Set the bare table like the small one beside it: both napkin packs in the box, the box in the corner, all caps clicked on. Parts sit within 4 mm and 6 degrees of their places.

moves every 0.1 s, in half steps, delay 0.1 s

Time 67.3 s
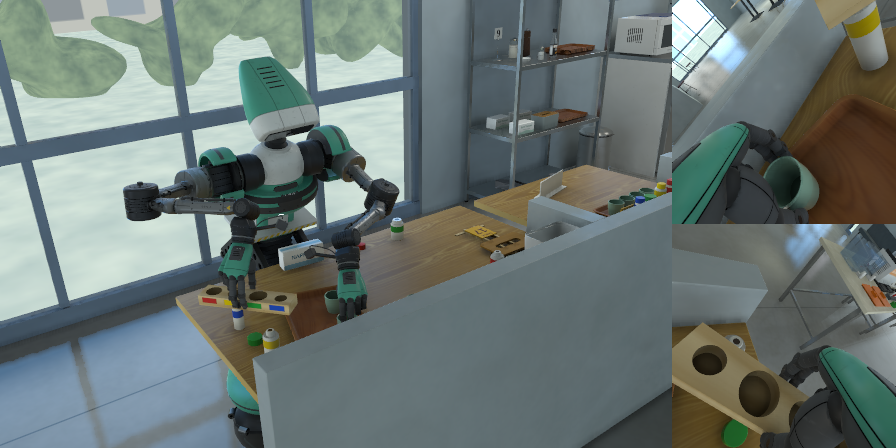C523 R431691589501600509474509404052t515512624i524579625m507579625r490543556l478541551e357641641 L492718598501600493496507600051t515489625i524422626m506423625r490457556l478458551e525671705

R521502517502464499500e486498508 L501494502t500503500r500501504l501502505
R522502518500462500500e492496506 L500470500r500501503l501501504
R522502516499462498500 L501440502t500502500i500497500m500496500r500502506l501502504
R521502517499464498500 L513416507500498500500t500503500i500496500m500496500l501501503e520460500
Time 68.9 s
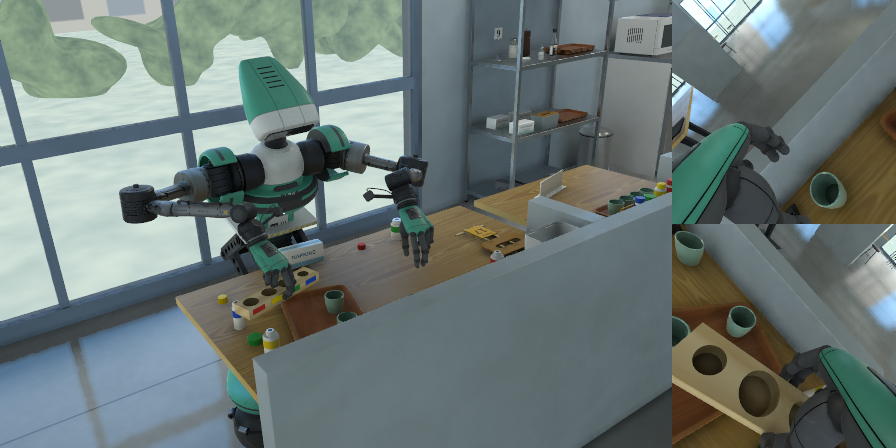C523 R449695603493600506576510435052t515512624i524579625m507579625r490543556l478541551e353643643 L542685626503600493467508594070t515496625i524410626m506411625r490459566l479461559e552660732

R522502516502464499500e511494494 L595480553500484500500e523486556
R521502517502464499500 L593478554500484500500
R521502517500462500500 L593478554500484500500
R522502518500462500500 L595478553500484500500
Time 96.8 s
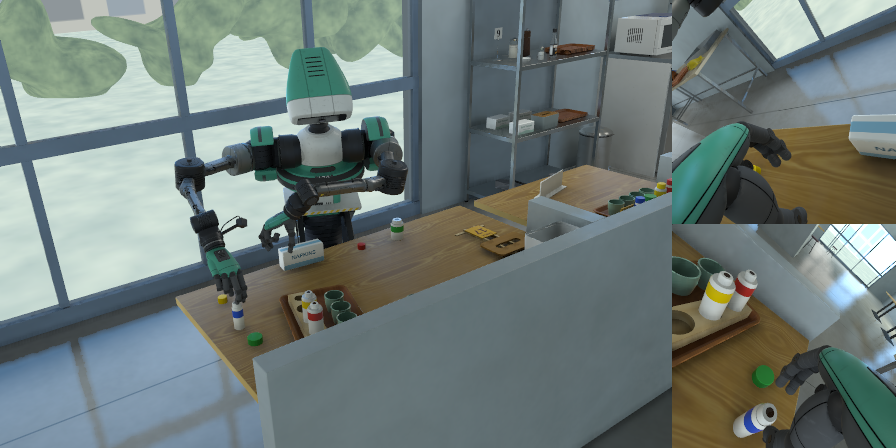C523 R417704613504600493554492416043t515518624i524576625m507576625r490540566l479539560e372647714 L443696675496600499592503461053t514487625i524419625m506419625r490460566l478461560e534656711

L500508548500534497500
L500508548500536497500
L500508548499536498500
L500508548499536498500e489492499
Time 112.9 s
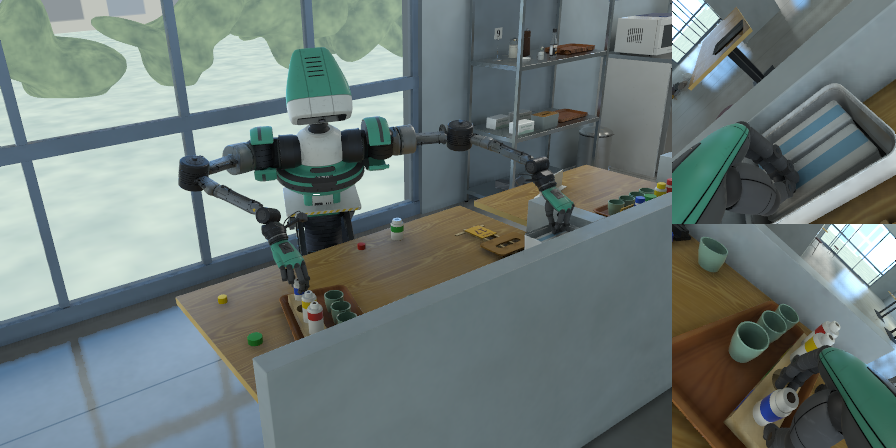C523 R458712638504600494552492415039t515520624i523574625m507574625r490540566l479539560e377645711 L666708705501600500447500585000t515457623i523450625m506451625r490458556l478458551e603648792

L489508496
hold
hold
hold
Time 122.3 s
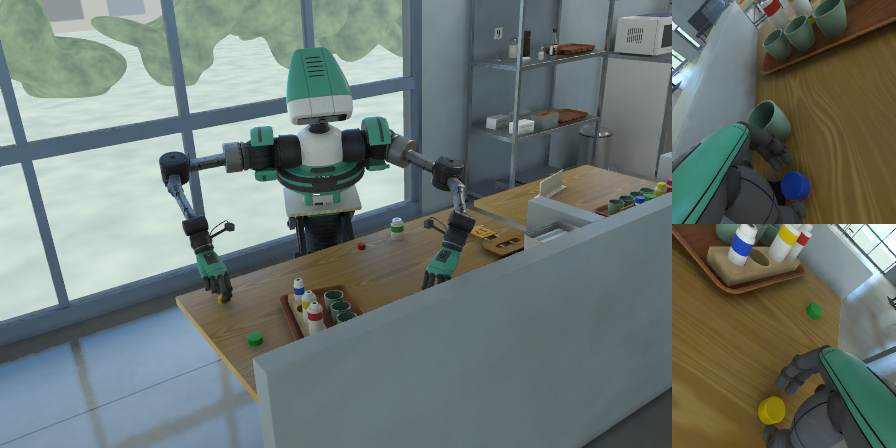C523 R399724651499600501555502416041t515519624i523575625m507575625r490540566l479539560e352650743 L558723636501600501568499573043t515483624i523425626m506424625r490460566l478461560e582665734

hold
hold
Rt500503500i500497500m500497500 Lt500497500i500504499m500503500
Rt500505500i500495500m500495500 Lt500495500i500506499m500505500
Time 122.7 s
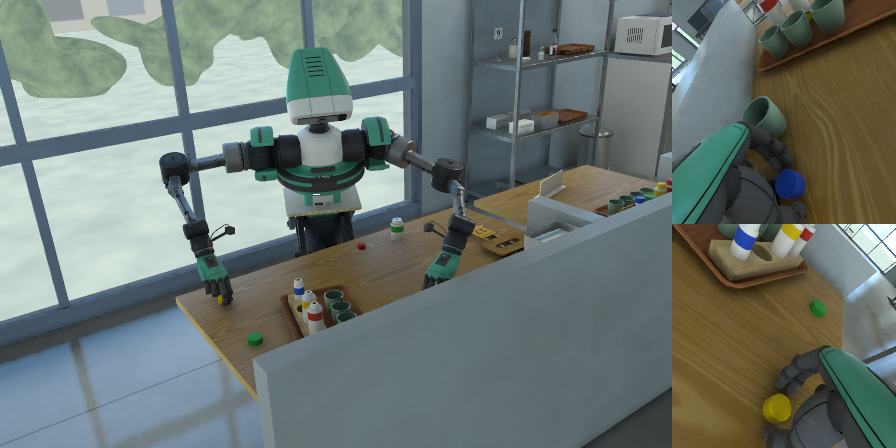C523 R399726651499600501555502416041t515519624i523575625m507575625r490540566l479539560e352651743 L557725636501600500568499573043t515483624i523425626m506424625r490460566l478461560e582666734

Ri500495500 Li500506500m500505500
Rt500504500i500495500m500495500 Lt500496500m500505500
Rt500504500i500495500m500495500 Lt500497500i500504500m500505500
Ri500495500m500495500 Lt500497500i500505500m500505500
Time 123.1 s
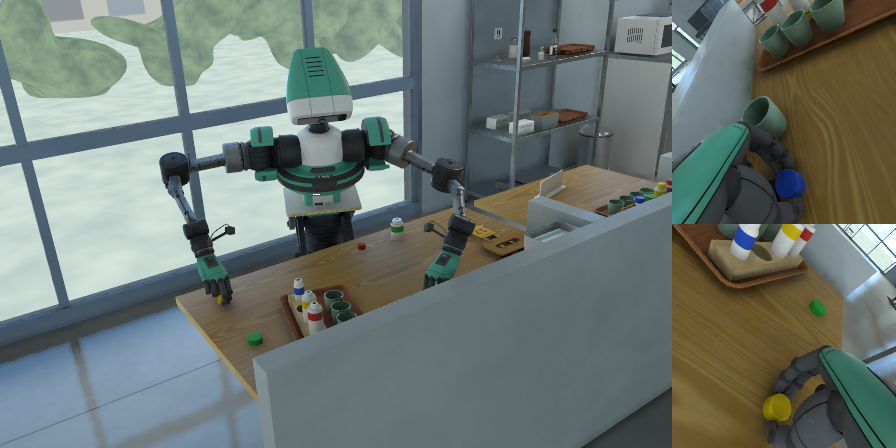C523 R399726651499600501555502416030t515524624i523568625m507569625r490540566l479539560e352651743 L557725636501600500568499573032t515478624i523431626m506430625r490460566l478461560e582666734

Rt500504500i500495500m500495500 Lt500497500i500505500m500505500
Rt500499500i500497500m500495500 Lt500496500i500505500m500505500
Rt500501500i500499500m500499500 Lt500501500i500499500m500502500
Rt500507499i500497499m500498499 Lt500494499i500503499m500502499
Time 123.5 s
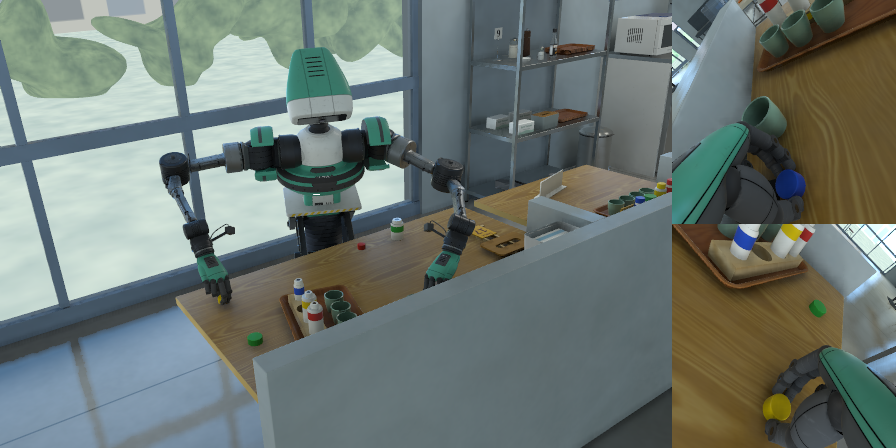C523 R399726651499600501555502416025t515524625i524564626m507563626r490540566l479539560e352651743 L557725636501600500568499573026t515477625i524435626m506435626r490460566l478461560e582666734

Rt501513497i499495498m499497498r500500497l500500497 Lt500488497i499505498m500503498r500500497l501500497
Rt501516496i499493498m499494498l501500497 Lt501484496i499508498m500506497
R500498500m500494497r500500497 L500494500r500500497
R501484502i499491498m500493498r500500497l501501498 L500472500t501486497i499508498m500507498r500500497l501499497e506480501
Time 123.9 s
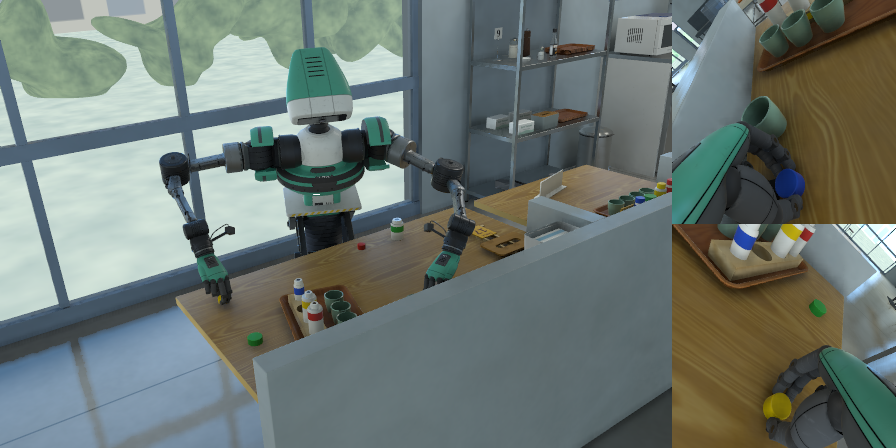C523 R399726651499600501555502416022t515527624i524564625m506564625r490540563l479539557e352651743 L557725636501600501568499573024t515475624i524435625m506435625r490460563l479461557e582666734

R501468502l501500498 L493446501
R500462500498500501500r500500497l500500498 L466438501r500500497
R500470500r500500497l500500498 L438446502r500500497l500500498
R500484500 L416460502
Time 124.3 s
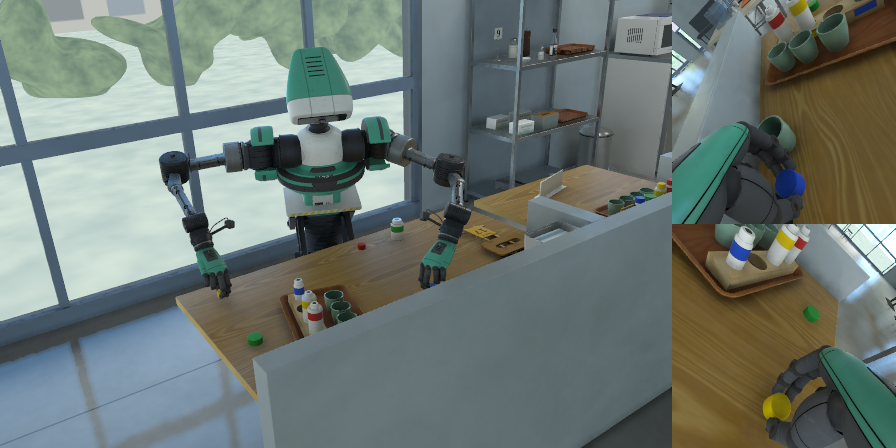C523 R399720651498600500555501416022t515527624i524564626m506563625r490540560l479540555e352650744 L553714636501600500568499573024t515475624i524436625m506436625r491460560l479460554e583662734

R500494500m500494497r500501497l500501498 L400470502r499499497l500500498
L394476501
L394476501e475484474
Rr499501499l500501499 L396476503r500499499l500499499e472480471
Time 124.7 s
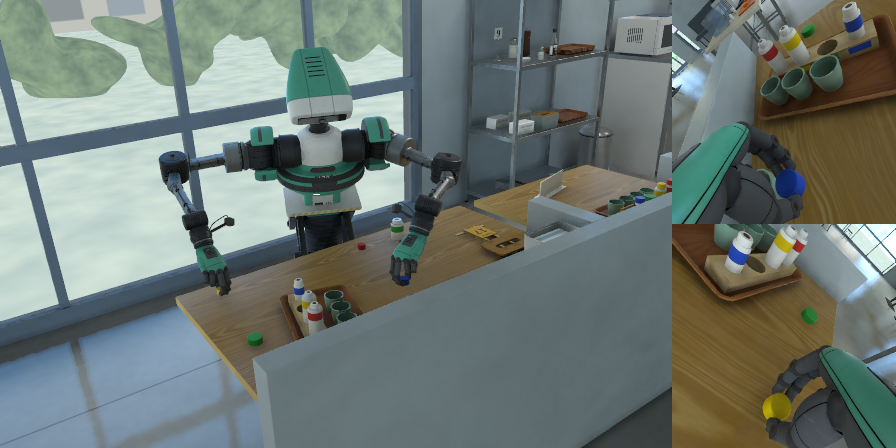C523 R399718651498600501555501416022t515527624i524564626m506563625r491541557l479541552e352650745 L531708636501600500568499573024t515475624i524436625m506436625r490459557l479460552e581659731

L396474503
L396476503
Rt502515496r500502499l500500499 L396476503t502486497r500498499l500499499
L396478503
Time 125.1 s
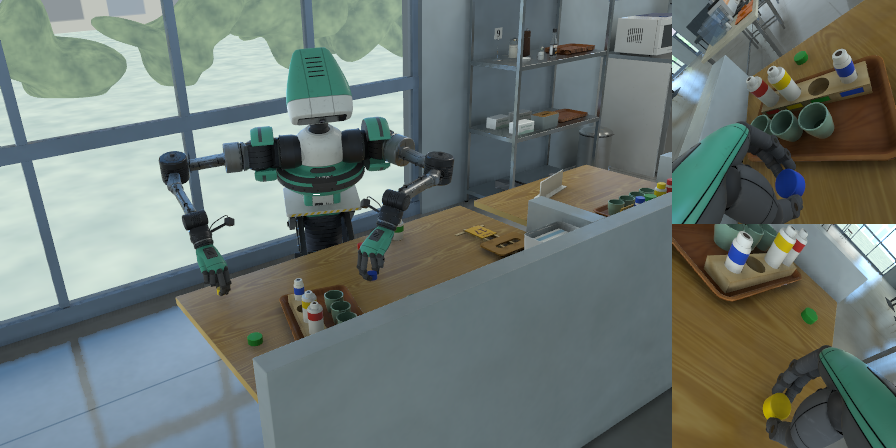C523 R399718651498600500555501416022t515527624i524564626m506563625r490542556l478542552e352650745 L508703637501600501568499573024t515475624i524436625m506436625r490458556l478459551e573656724

L396476503e444482467
L396476503e440478468
L396474503
L396478503
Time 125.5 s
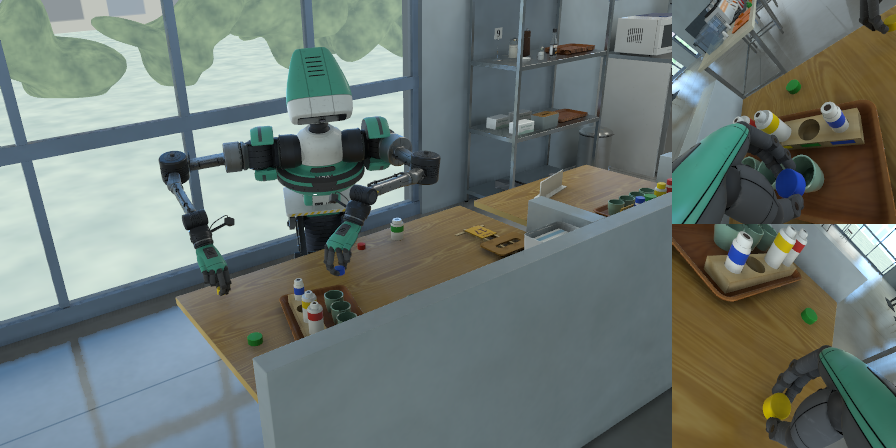C523 R399718651498600500555501416022t515527624i524564626m506563625r490543556l478541551e352650745 L485698638501600501568499573024t516475624i524436625m506436625r490457556l478458551e561652717

L397476502
L403484502
L416496502
L444518503e454500493
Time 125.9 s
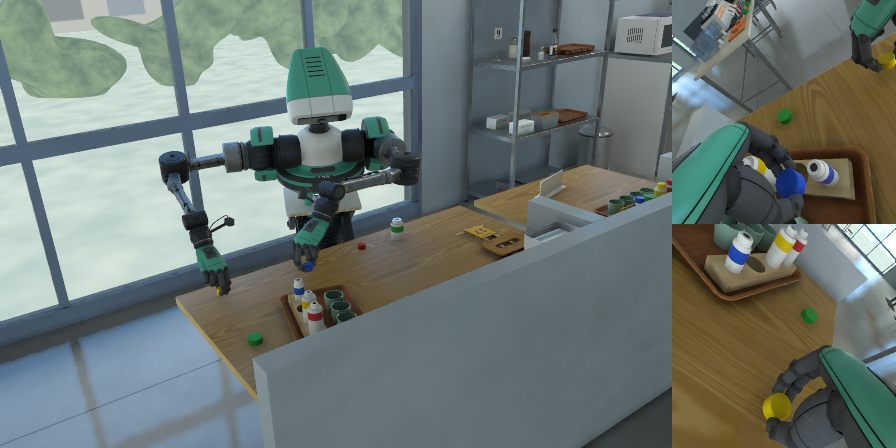C523 R399719651498600501555502416022t515527624i524564626m506563625r490543556l478541551e352650745 L463694638501600501568499573024t516475624i524436625m506436625r490457556l478458551e545650712

L473536501
L492526499
L500510500t500486497
hold
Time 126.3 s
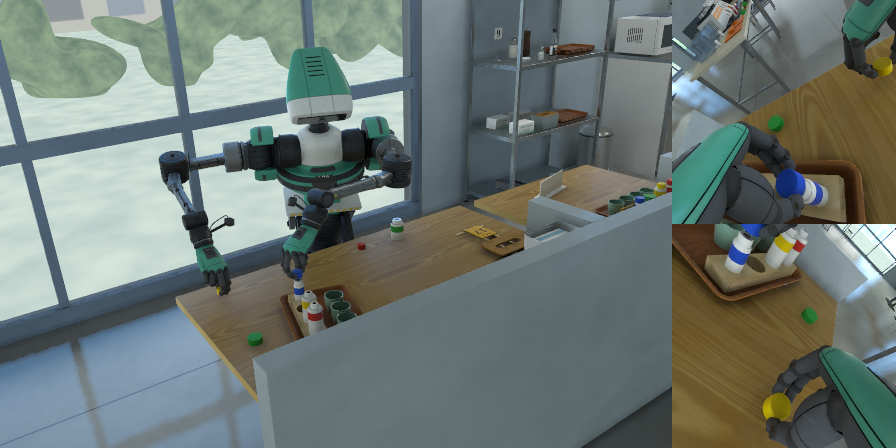C523 R399719651498600501555502416022t515527624i524564626m506563625r490543556l478541551e352650745 L458699638501600501568499573024t516475624i524436625m506436625r490457556l478458551e538652711

hold
L501508502499502498500
L502516503499504498500
L502518503
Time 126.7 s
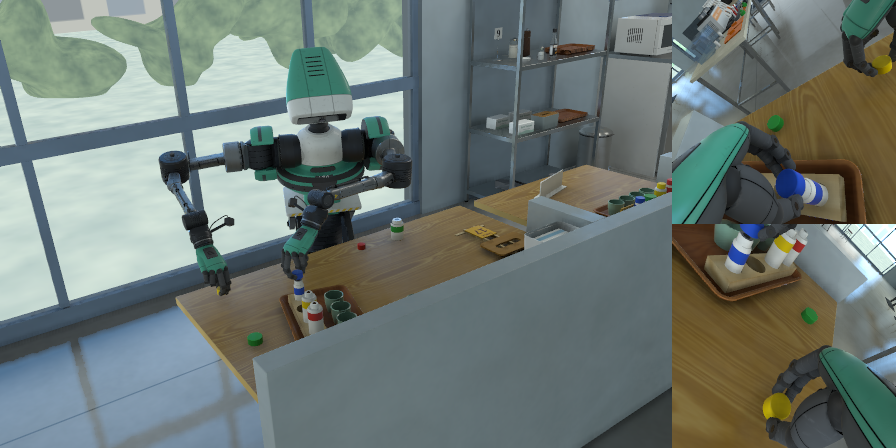C523 R399718651498600500555501416022t515527624i524564626m506563625r490543556l478541551e352650745 L458701638501600500569499573024t516475624i524436625m506436625r490457556l478458551e538652711

L503518500
L500518500
L500514500t500489497i499506498m500505498
L500508500t500496499i500502499m500502499
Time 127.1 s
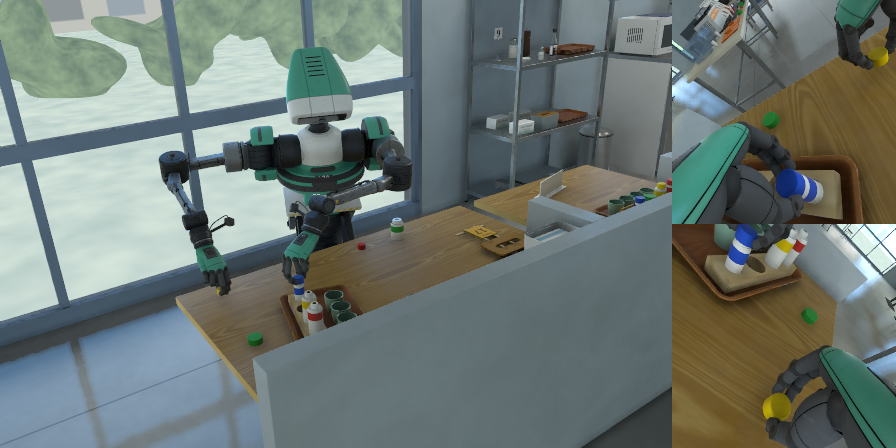C523 R399719651498600500555501416022t515527624i524564626m506563625r490543556l478541551e352650745 L458705638501600500569499572024t516475624i524436625m506436625r490457556l478458551e538654711

Lt500501500i500499500m500499500
Lt500501500i500498500m500498500
Lt500502500i500498500m500498500
Lt500502500i500498500m500498500
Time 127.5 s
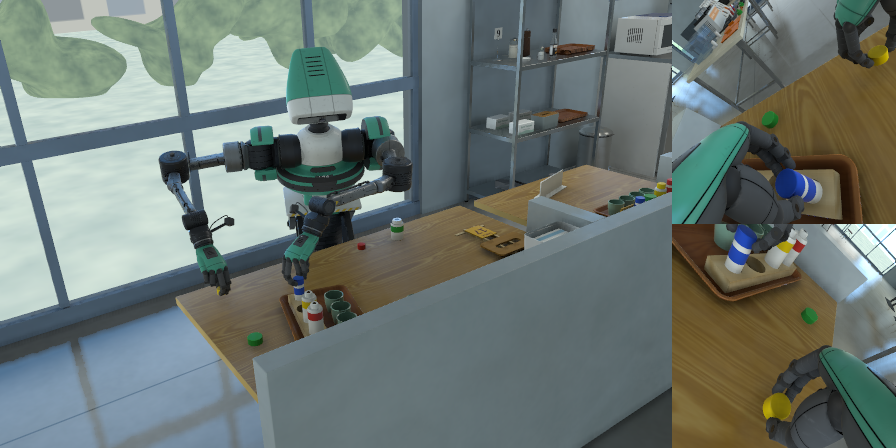C523 R399718651498600500555501416022t515527624i524564626m506563625r490543556l478541551e352650745 L458705638501600500569499572028t516477624i524434625m506434625r490457556l478458551e538655711

Lt500505500i500493500m500493500r500501501l500501501
Lt500504500m500493500r500501502
Lt499502500r500502506l500501504
Lt499500500r500501504l501503505
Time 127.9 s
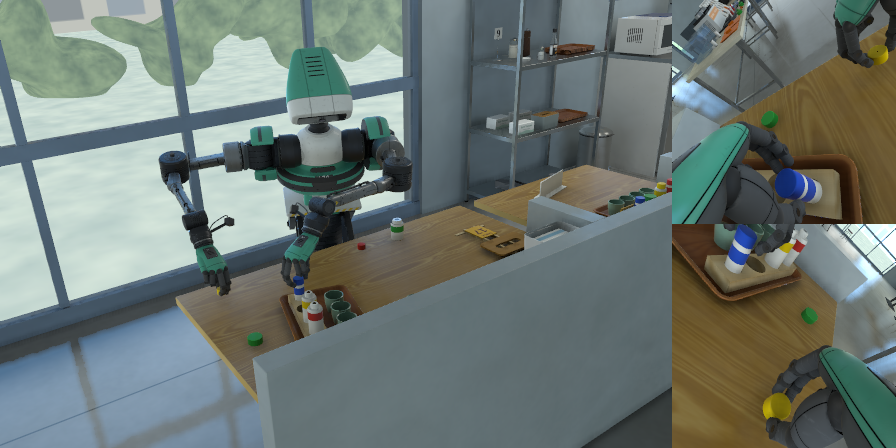C523 R399718651498600500555501416022t515527624i524564626m506563625r490543556l478541551e352650745 L458705638501600500569499572038t516481624i524427625m506428625r490458557l478459552e538655711

L500496500r500503504l501502506
L500480500t500499500r500501505l500500503
L497466500l500499503
L490470490r500499503l501500502
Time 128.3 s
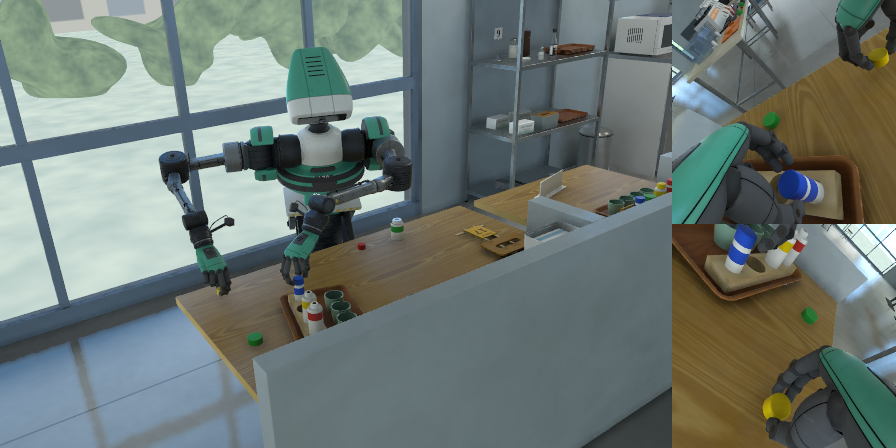C523 R399719651498600501555501416022t515527624i524564626m506563625r490543556l478541551e352650745 L458703638501600500569499572039t515480624i524427625m506427625r490460564l478461557e538654711

L480486480l501500501
L476500478l500500501
L481508482
L490516490
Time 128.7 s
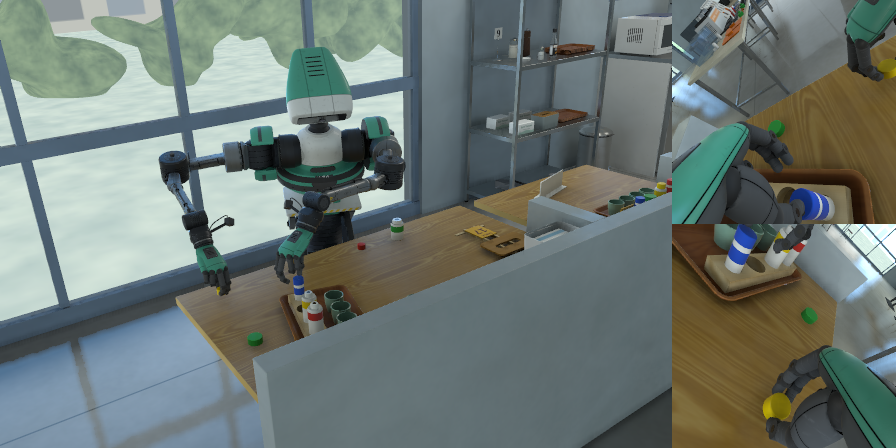C523 R399719651498600501555501416022t515527624i524564626m506563625r490543556l478541551e352650745 L454700634501600500569499572038t515480624i524427625m506427625r490460566l479461559e532653711

L498522497
Ri498491497m500495498 L503530500
L503538500
L502538499
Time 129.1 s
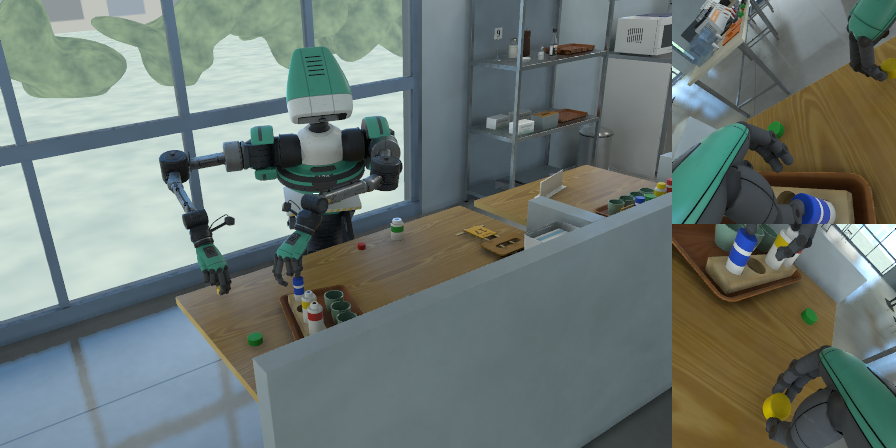C523 R399718651498600500555501416022t515527624i524564626m507563625r490543556l478541551e352650745 L453702634501600500569499572038t515480624i524427625m506427625r490460566l478461560e528654711

hold
hold
hold
R499474496 L503512495t502500502
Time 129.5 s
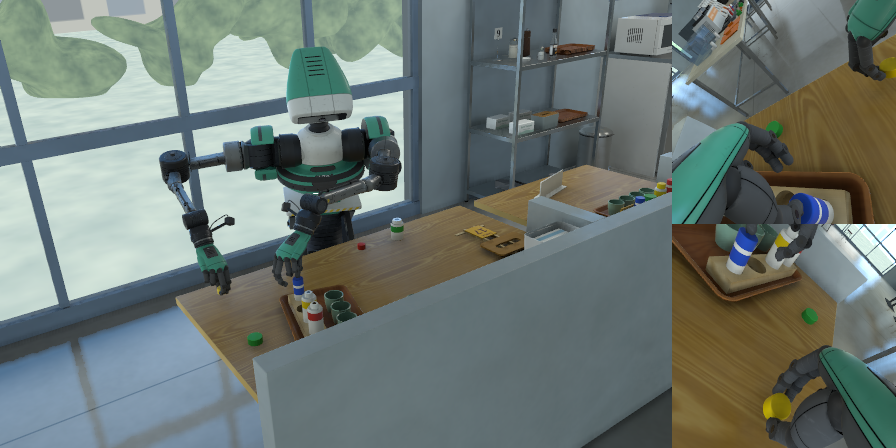C523 R399718652498600500555501416022t515527624i523564626m507563625r490543556l478541551e352650745 L453702634502600501569498572038t514480623i524427625m506427625r490460566l478461560e527654711

R499442496 L503486495e516488498
R499416496 L502464496e514478499
R501402502 L502450499e510476500
R501410504 L500462503t499500499
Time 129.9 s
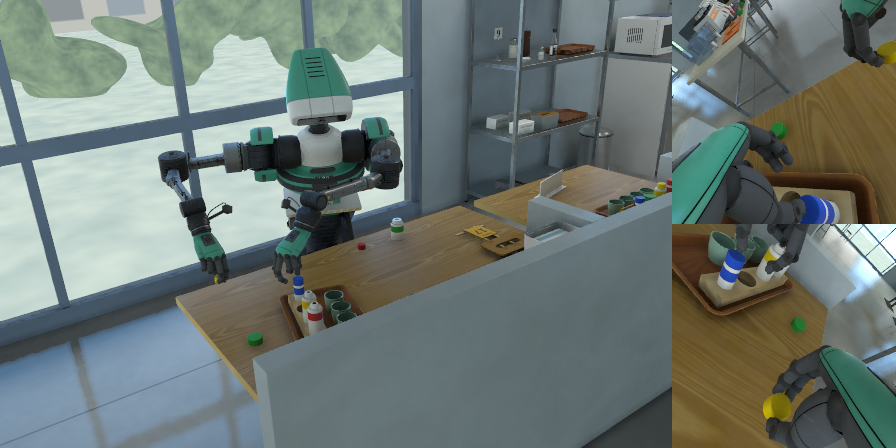C523 R399705650498600500555501416022t515527624i523564626m507563625r490543556l478541551e351649746 L453697633502600500569499572038t516480625i524427625m506427625r490460566l478461560e529652710

R500438503
R500468497
hold
hold
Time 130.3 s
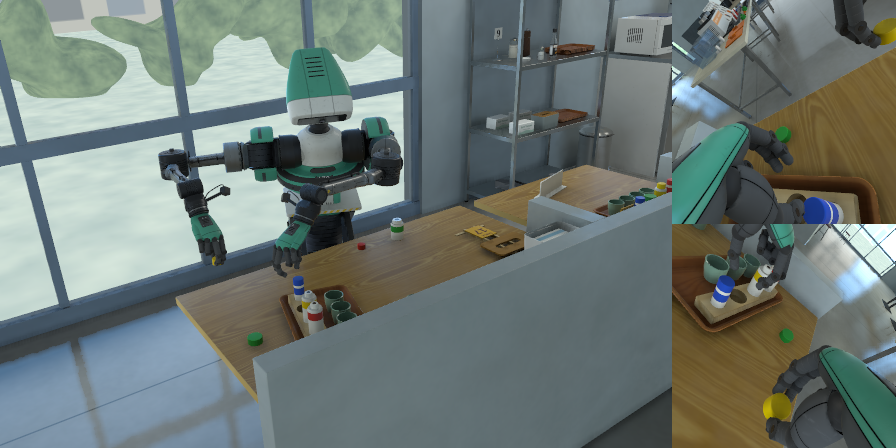C523 R399693651498600500555501416022t515527624i523564626m507563625r490543556l478541551e351648747 L453694633501600500569499572038t515480624i524427625m506427625r490459566l478461560e529649710

hold
B500500501
B499502508
B497505522
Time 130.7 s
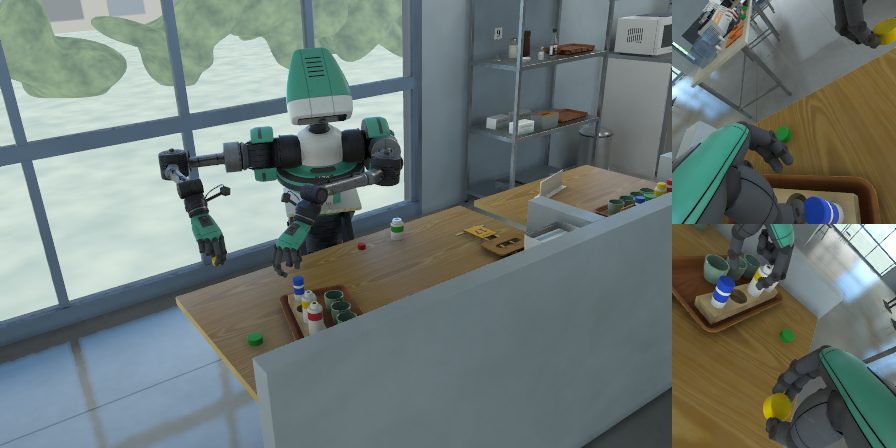C523 R399693651498600500555501416022t515527624i523564626m507563625r490543556l478541551e351647747 L454694633501600500569499572038t515480624i524427625m506427625r490460566l478461560e529649710

B495509538
B493512552
B492514562
B491515568
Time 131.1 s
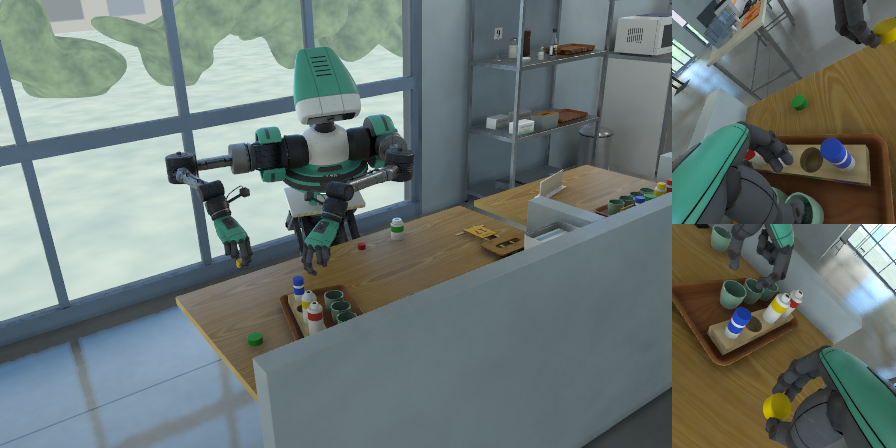C523 R422694645498600500565501424022t515527624i523564626m507563625r490543556l478541551e360648737 L478694635501600500559499581038t515480624i524427625m506427625r490459566l478461560e541649719

B491515569
B491515568
B492514562
B493512553
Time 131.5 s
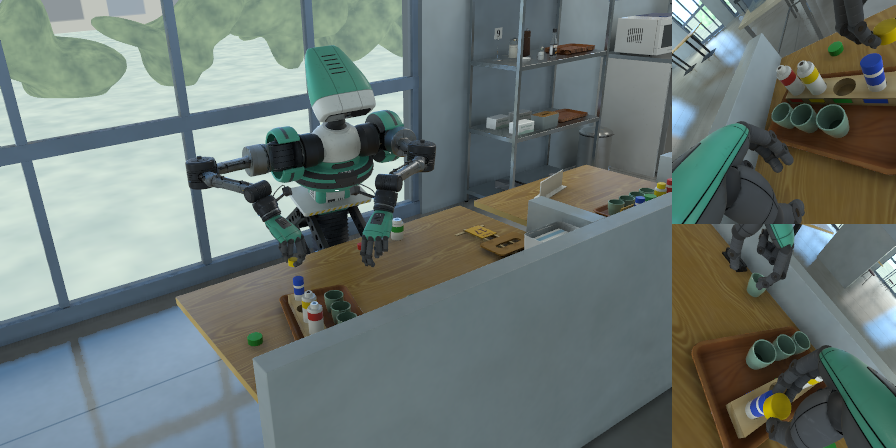C523 R460694643498600500579502439022t515527624i523564626m507563625r490543556l478541551e380647719 L517694644501600500541499591038t515480624i524427625m506427625r490459566l478461560e561649740

B495509540
B497505525
B499502510
hold
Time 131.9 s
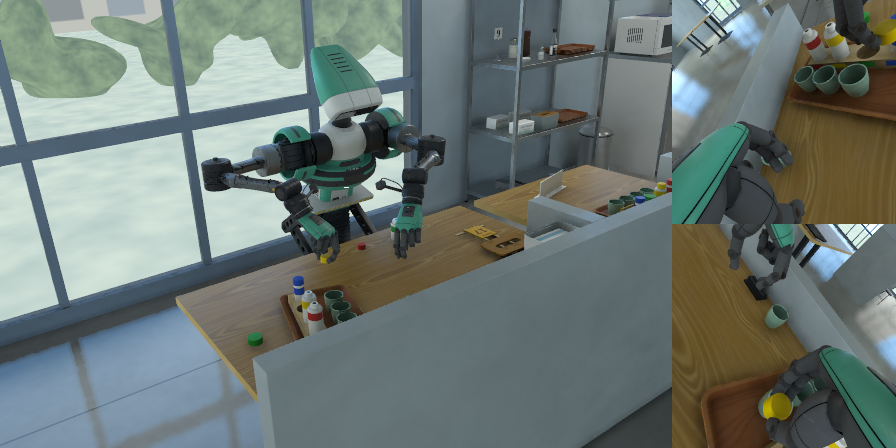C523 R480693645498600500585502448022t515527624i523564626m507563625r490543556l478541551e394647711 L536694653501600500531500595038t515480624i524427625m506427625r490459566l478461560e571649754

hold
hold
hold
R493496478 L522504518500494500500t500503500i500497500m500496500
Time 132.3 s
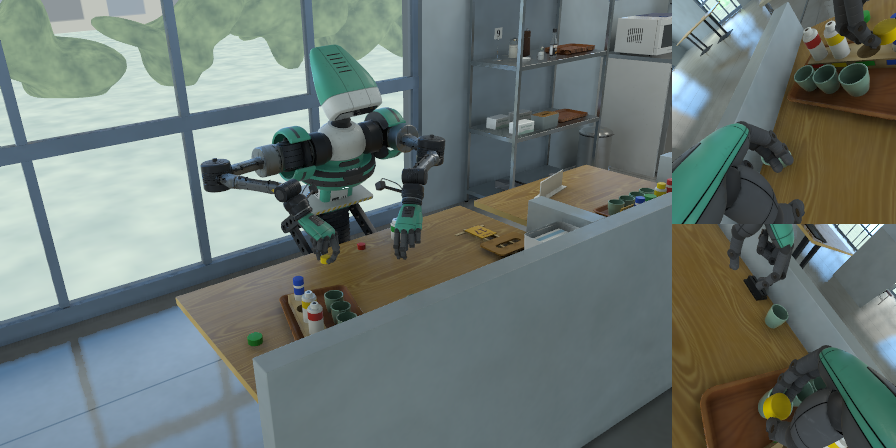C523 R479694645498600500585501448022t515527624i523564626m507563625r490543556l478541551e395647711 L536694652501600500532499595038t515480624i524427625m506427625r490459566l478461560e571649754

R485494451502500499500 L544510537500488500500t500506500i500494500m500494500
R480492429 L566516552500482500500
R475490416502500499500 L578520564500478500500
R471490408503500498500 L583520567501478502500e581500568
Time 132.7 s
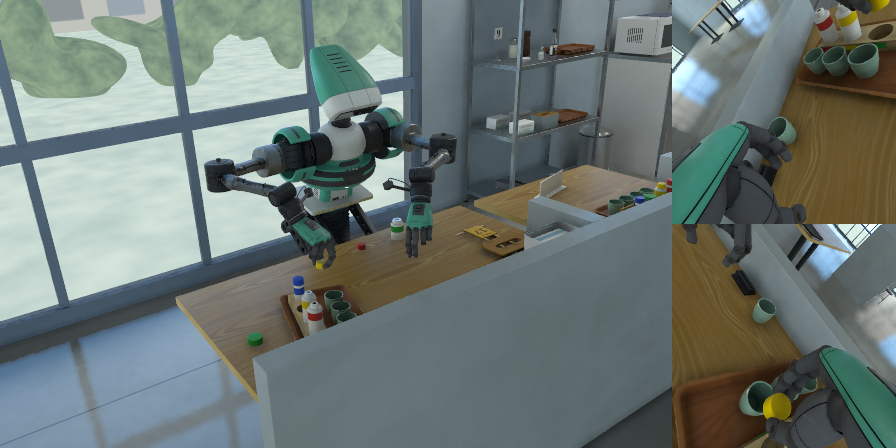C523 R476692633499600501585501448022t515527624i523564626m507563625r490543556l478541551e398647708 L547697661501600500521500598049t515485624i524421625m506421625r490459566l478461560e583650761

R471492408 L583520567501478502500e571498569
R471492411502500499500 L583520567500478500500e564500572
R473494420 L583522567500478500500e557504573
R483508445500502500500 L584520569501476502500e549504573
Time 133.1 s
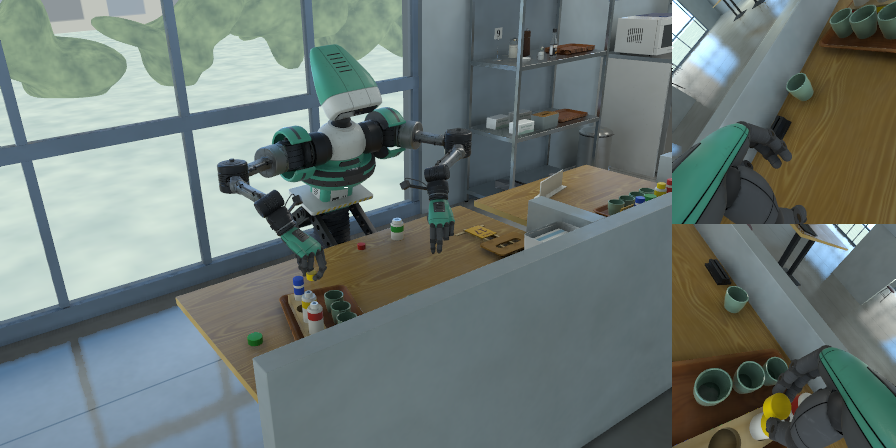C523 R470691613501600504586501448022t515527624i523564626m507563625r490543556l478541551e410645699 L564702676501600499505501600050t515486624i524421625m506421625r490459566l478461560e599651776

R489522470 L584520569503476500500e543506575
R495516487500500500500 L583518567502478499500e537504573
L581520568500478500500e532504577
L581520568501478502500
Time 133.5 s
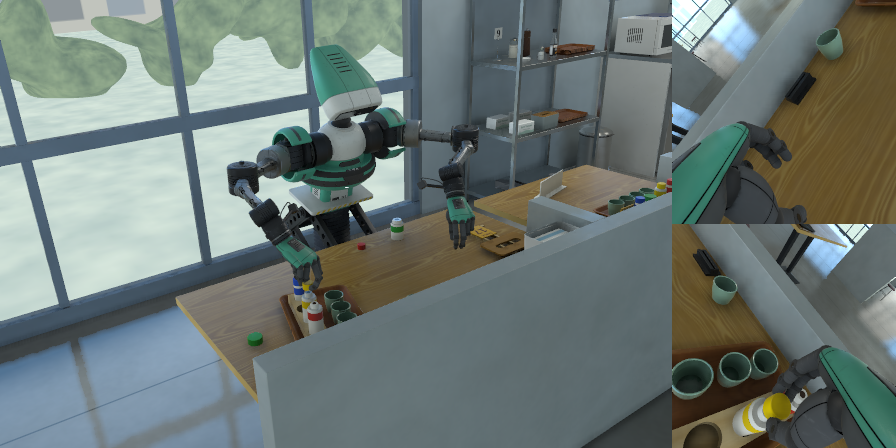C523 R468694607501600505585502448022t515527624i523564626m507563625r490543556l478541551e418646694 L583706691501600499487501599050t515486624i524421625m506421625r490459566l478461560e609652793

L583520567501478502500
L583520567502478499500
L583522567502478499500
L581520568500476500500e507498568
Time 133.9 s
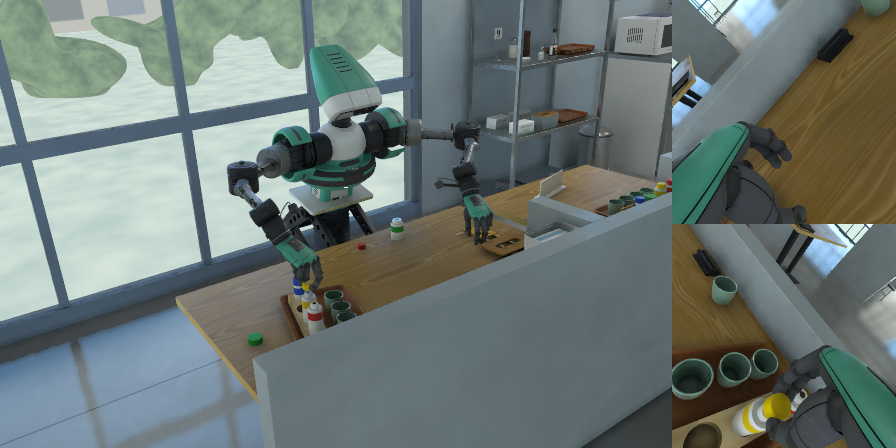C523 R468694608501600504585502448022t515527624i523564626m507563625r490543556l478541551e418646694 L601711705500600500471500596050t515486624i524421625m506421625r490459566l478461560e613653810

L581520568500476500500e504496570
L582520566500478500500e500502561
L578520564501480502500e497500558
L566516555501482502500
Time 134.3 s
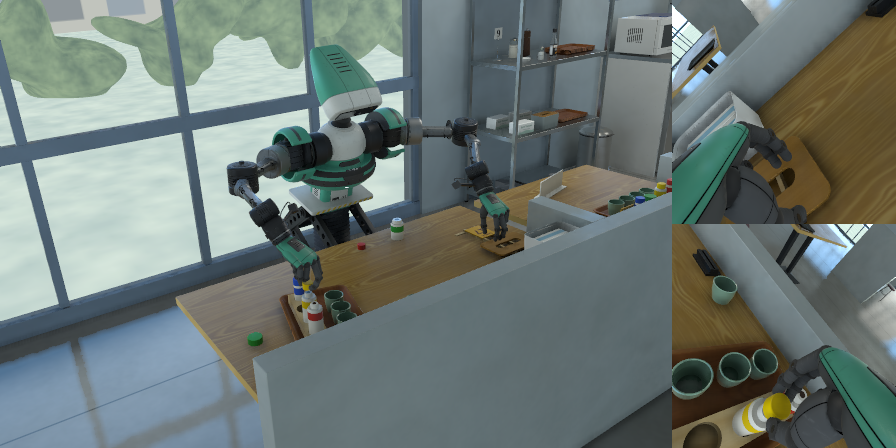C523 R468694608501600504585502448022t515527624i523564626m507563625r490543556l478541551e418646694 L619715720500600499454500589050t515486624i524421625m506421625r490459566l478461560e614654825

L549510540500486500500
L526504520
L508502507
hold
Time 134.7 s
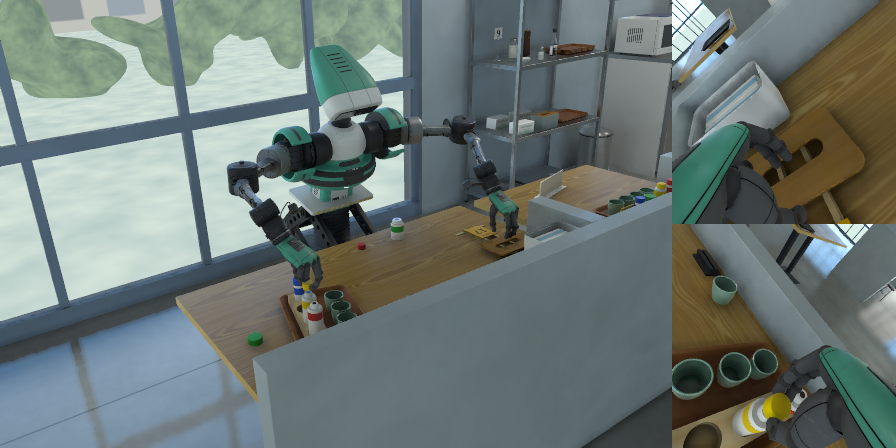C523 R468694608501600504585502448022t515527624i523564626m507563625r490543556l478541551e418646694 L627717727499600499447500585050t515486624i524421625m506421625r490459566l478461560e613653833

hold
R501514502 L498512497502498499500
R501526502500502500500 L498526497
R500530500 L497532500
R497522500 L499526498
